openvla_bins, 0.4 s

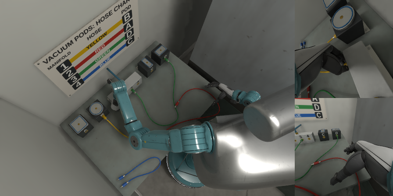R 368 -16 1129, -63 38 68, -18 -92 36, 96, tips 15 -12 123, 21 106 124, 4 106 125. L -164 34 1192, 22 1 98, 45 -89 -9, 7, tips 11 -35 124, 21 -57 126, 5 -57 126. Base. Camera 1181, 1 -35 -94

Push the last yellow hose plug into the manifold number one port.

128 128 128 128 128 128 255 128 128 128 128 128 128 128 128 128 126 124 129 128 128 128 0 128 128 128 128 128 128 128 128 128 128 128 128
